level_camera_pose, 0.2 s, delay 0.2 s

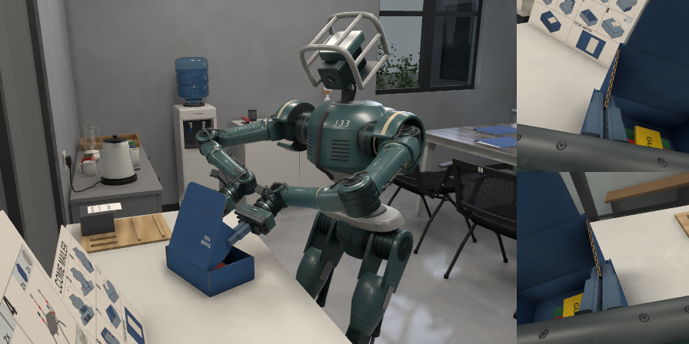R -204 499 1309, -77 39 -51, -53 5 84, 3. L -83 499 1156, -68 38 -63, -69 -4 72, 2. Base. Camera 635, 0 26 97, 100 2 0
R449625577423539449447505584003 L479625539432538437431496572002 B500500500

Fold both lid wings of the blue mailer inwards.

R452631580417511445445507583000 L483632541426511433432493573000
